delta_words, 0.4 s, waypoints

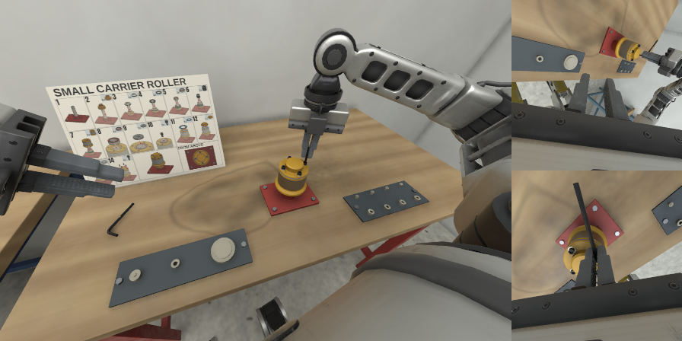R 130 267 339, 0 100 -1, 97 -1 -24, 4. L -211 182 163, 63 71 33, 63 -71 32, 23. Base. Camera 422, 0 70 72, 100 0 0

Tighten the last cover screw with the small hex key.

R right 3 near 1 cw 21 open 1 L right 0 B500500500
